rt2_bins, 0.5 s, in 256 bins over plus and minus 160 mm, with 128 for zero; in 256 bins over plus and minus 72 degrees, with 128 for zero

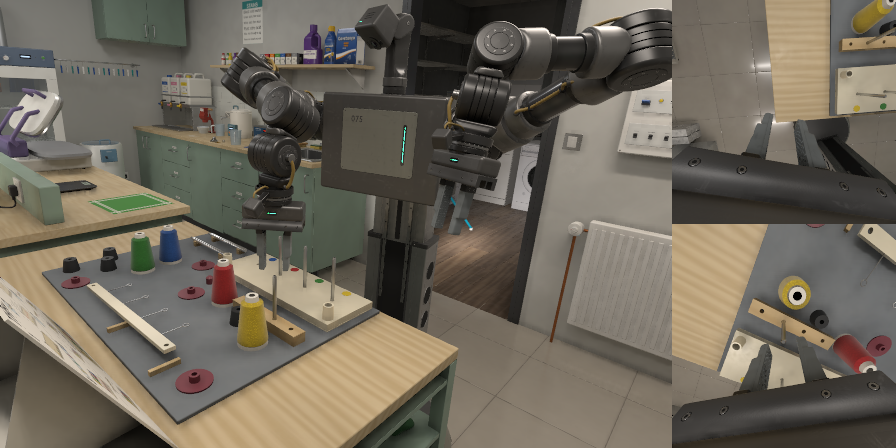R 571 15 152, 0 0 -100, 48 -88 0, 34. L 472 309 266, 18 -10 -98, -48 -88 0, 30. Base. Camera 1160 506 476, -82 -49 -30, -53 85 4

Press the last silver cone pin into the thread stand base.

0 128 129 90 128 128 128 176 128 128 128 128 128 128 185 128 128 128
